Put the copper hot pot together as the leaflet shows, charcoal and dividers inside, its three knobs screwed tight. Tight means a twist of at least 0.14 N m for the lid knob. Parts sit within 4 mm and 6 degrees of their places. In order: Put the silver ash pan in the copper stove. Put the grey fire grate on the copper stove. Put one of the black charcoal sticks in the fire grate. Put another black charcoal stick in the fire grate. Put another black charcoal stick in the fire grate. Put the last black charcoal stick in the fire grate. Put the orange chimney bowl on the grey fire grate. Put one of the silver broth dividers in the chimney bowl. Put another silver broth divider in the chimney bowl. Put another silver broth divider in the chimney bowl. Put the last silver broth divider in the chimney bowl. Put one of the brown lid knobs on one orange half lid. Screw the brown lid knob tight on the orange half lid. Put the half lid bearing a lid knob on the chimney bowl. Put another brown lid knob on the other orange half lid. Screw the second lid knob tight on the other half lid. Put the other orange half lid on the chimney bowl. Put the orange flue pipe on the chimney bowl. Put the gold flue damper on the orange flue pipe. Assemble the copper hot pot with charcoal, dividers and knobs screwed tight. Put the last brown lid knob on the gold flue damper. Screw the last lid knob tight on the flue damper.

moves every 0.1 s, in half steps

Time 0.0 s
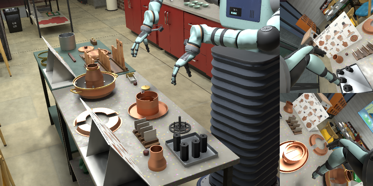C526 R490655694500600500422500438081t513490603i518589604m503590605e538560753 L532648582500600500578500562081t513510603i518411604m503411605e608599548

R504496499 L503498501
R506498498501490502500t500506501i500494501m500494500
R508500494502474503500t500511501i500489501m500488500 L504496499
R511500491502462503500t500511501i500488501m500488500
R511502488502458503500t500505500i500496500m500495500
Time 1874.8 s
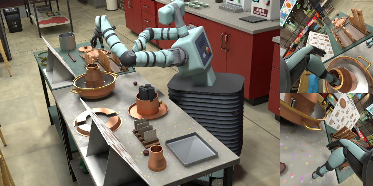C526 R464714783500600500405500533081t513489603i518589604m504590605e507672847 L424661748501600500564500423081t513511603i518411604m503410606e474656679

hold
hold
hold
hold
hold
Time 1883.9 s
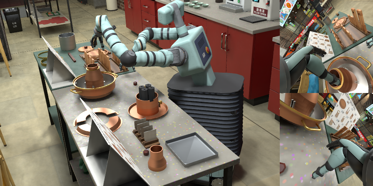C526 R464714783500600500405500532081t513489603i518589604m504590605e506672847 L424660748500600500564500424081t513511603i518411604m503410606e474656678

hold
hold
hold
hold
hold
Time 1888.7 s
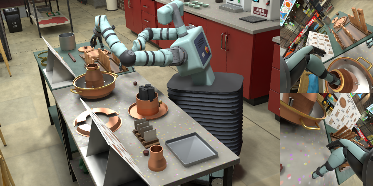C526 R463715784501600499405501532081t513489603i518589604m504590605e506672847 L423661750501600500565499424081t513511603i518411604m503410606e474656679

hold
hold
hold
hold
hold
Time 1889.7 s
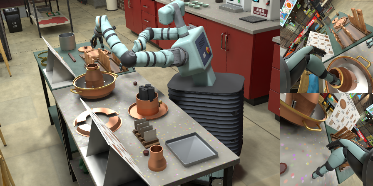C526 R464714782500600500405500532081t513489603i518589604m504590605e506672847 L424660747501600501565500424081t513511603i518411604m503410606e474656679

hold
hold
hold
hold
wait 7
B495505500
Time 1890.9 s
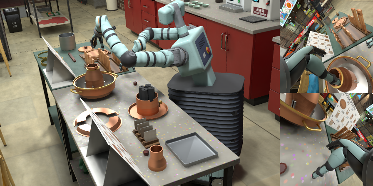C526 R464714782500600500405500532081t513489603i518589604m504590605e506672847 L424660747501600500565500424081t513511603i518411604m503410606e474656679

B485515500
B477523500
B476525500
B481520500
hold
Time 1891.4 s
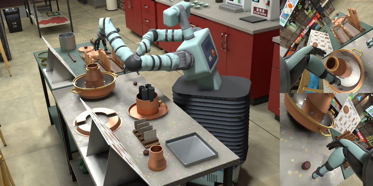C526 R470713767500600501405499532081t513489603i518589604m504590605e511672833 L431660731500600501565501424081t513511603i518411604m503410606e480656665

hold
hold
hold
hold
hold
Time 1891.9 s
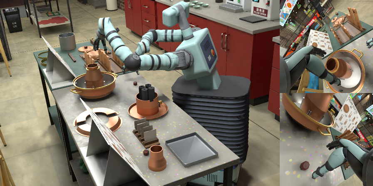C526 R469714768500600500405500532081t513489603i518589604m504590605e512672833 L430660733500600501565500424081t513511603i518411604m503410606e480656665

hold
hold
hold
hold
hold
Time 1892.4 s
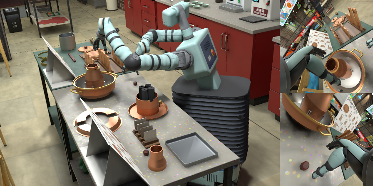C526 R469714768500600500405500532081t513489603i518589604m504590605e512672833 L430660733501600501565500424081t513511603i518411604m503410606e480656665

hold
hold
B503497500
B510487499
B519477498
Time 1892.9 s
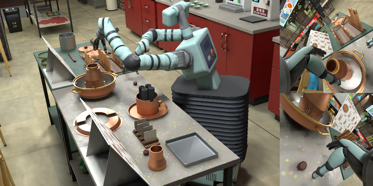C526 R468714772500600501405500532081t513489603i518589604m504590605e511672836 L429660737500600501564501424081t513511603i518411604m503410606e479656668

B523473498
B519477498
B510488499
hold
hold
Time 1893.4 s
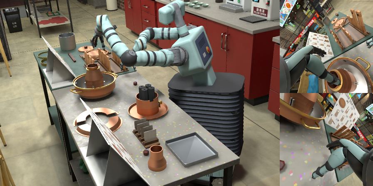C526 R465714783500600500405500533081t513489603i518589604m504590605e508672848 L426660748500600501564500423081t513511603i518411604m503410606e475656679

hold
hold
hold
hold
hold
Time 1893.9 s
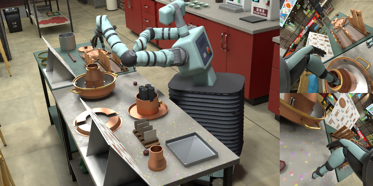C526 R465714784500600500406500533081t513489603i518589604m504590605e508672848 L425660749501600500564500423081t513511603i518411604m503410606e475656680

hold
hold
hold
hold
hold
hold
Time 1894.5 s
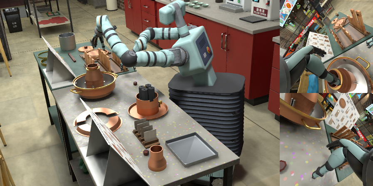C526 R465714783500600500406500533081t513489603i518589604m504590605e508672848 L425660749501600501564500423081t513511603i518411604m503410606e475656680

hold
hold
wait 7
B499501500
B493509500
B484520500
